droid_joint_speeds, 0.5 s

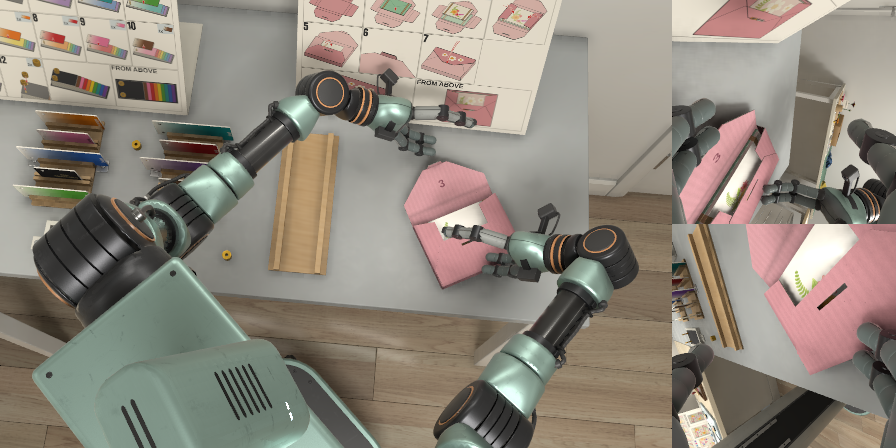R joints 37 -11 48 35 -102 72, 512 21 78, -35 64 -68, 33 -60 -73, 107, tips 0 -63 145, 12 62 147, -12 61 147. L joints 11 15 78 74 -55 110, 617 192 92, 60 -67 -43, 30 -31 90, 99, tips 0 58 146, 12 -58 147, -12 -57 146. Torso joints 775. Base. Camera 112 -83 1308, 20 22 -95, 75 -67 0

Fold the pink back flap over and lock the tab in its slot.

[0.00, 0.00, -0.01, 0.00, 0.00, 0.00, 0.10, 0.000, 0.000, 0.000, 0.000, 0.000, 0.000, 0.000, 0.000, 0.000, -0.25, -0.15, 0.31, -0.38, 0.35, 0.77, 0.29, 0.000, -0.002, 0.001, 0.000, 0.009, 0.001, 0.000, 0.008, 0.001, 0.000, 0.000, 0.000, 0.000]
